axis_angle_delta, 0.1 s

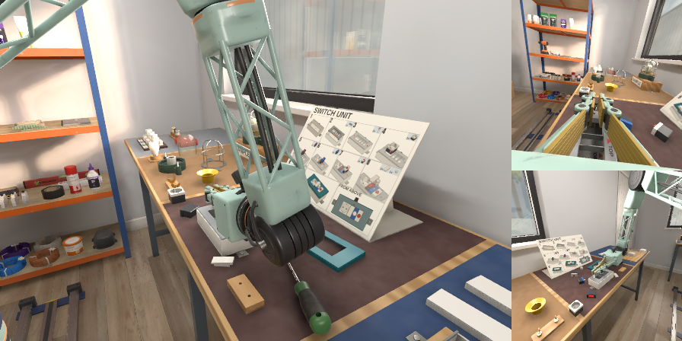R 647 -50 91, 1 98 -18, 100 -1 -1, 7. Base. Camera 412 -710 390, 45 83 -33, 87 -48 -3

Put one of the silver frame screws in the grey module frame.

position: -0.1 -0.1 -0.3; rotation: 0.94 -0.33 0.07 1.9; gripper: 0.0
base: 0.0 0.0 0.0
